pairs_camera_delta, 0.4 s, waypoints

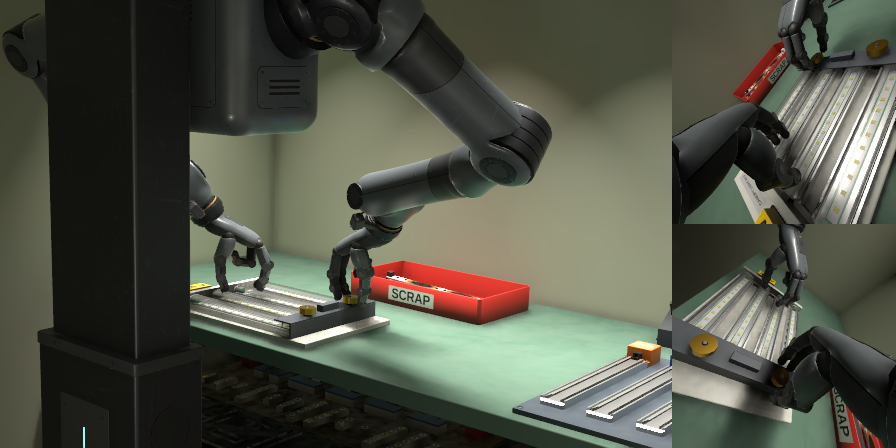R 27 125 1759, -3 99 17, -60 -15 79, 38, tips 15 20 124, 26 74 125, 6 74 124, -13 41 60. L -175 111 1855, -1 99 16, -95 4 -32, 49, tips 17 -14 123, 26 -79 125, 6 -79 124, -13 -40 67. Base. Camera 1331, 2 -99 -16

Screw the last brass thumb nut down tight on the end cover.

R: position x=+1 y=+1 z=+2 rotation rx=-0.2 ry=-0.1 rz=+0.1 grip=+2 thumb thumb_x=+1 thumb_y=-2 thumb_z=+0 index index_x=+0 index_y=+1 index_z=+0 middle middle_x=+0 middle_y=+2 middle_z=+0 ring ring_x=+0 ring_y=-1 ring_z=+6 | L: position x=+0 y=+7 z=+2 rotation rx=-0.9 ry=-0.1 rz=+0.8 grip=+9 thumb thumb_x=+0 thumb_y=+0 thumb_z=+0 index index_x=+0 index_y=+1 index_z=+0 middle middle_x=+0 middle_y=-19 middle_z=+3 ring ring_x=+0 ring_y=+0 ring_z=+0 | base forward=+0 left=+0 turn_left=+0.0
